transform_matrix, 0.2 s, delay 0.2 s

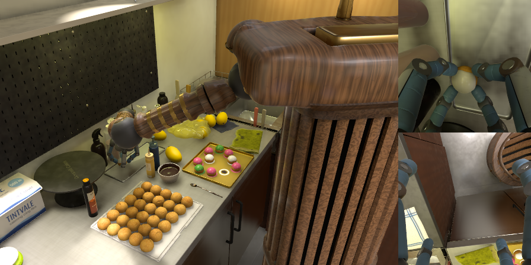R 426 -359 230, 0 0 -100, 4 100 0, 195, tips 0 -110 179, 109 0 179, 0 109 179, -109 0 179. L 583 731 38, 15 19 -97, 11 -98 -17, 42, tips 0 30 178, 30 0 178, 0 -31 178, -31 0 178. Base. Camera -861 521 1035, 85 -11 -51, -13 -99 0
right matrix: -0.999 0.044 -0.002 0.426 0.044 0.999 0.001 -0.359 0.002 0.001 -1.000 0.230; gripper: 0.195; thumb: 0.000 -0.110 0.179; index: 0.109 0.000 0.179; middle: 0.000 0.109 0.179; ring: -0.109 0.000 0.179
left matrix: 0.982 0.110 0.152 0.583 0.081 -0.979 0.186 0.731 0.169 -0.170 -0.971 0.038; gripper: 0.042; thumb: 0.000 0.030 0.178; index: 0.030 0.000 0.178; middle: 0.000 -0.031 0.178; ring: -0.031 0.000 0.178
base: 0.000 0.000 0.000

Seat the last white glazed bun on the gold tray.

right matrix: -0.999 0.044 -0.002 0.426 0.044 0.999 0.002 -0.359 0.002 0.002 -1.000 0.230
left matrix: 0.984 0.080 0.160 0.596 0.051 -0.982 0.181 0.710 0.171 -0.170 -0.970 0.111; gripper: 0.027; thumb: 0.000 0.028 0.177; index: 0.027 0.000 0.177; middle: 0.000 -0.026 0.176; ring: -0.026 0.000 0.176
